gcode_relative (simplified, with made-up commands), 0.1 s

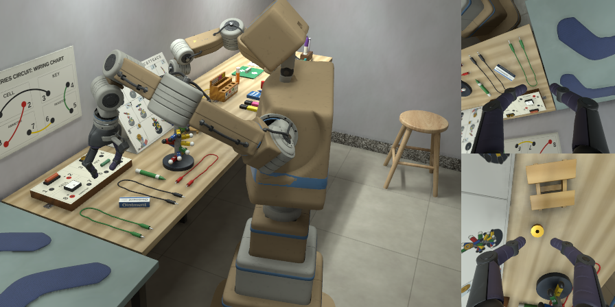R 455 -374 66, 0 0 -100, -100 6 0, 42, tips 0 -29 146, 0 29 146. L 467 297 241, 18 -10 -98, 49 87 0, 38, tips 0 28 146, 0 -27 147. Base. Camera -47 1312 910, 15 -86 -49, -98 -19 3

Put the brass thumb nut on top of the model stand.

T1 G91 G1 X0.0 Y0.0 Z-8.9 A0.0 B-0.2 C-2.0 S41.5
T2 G91 G1 X0.0 Y0.0 Z0.0 A0.0 B0.0 C0.0 S37.9
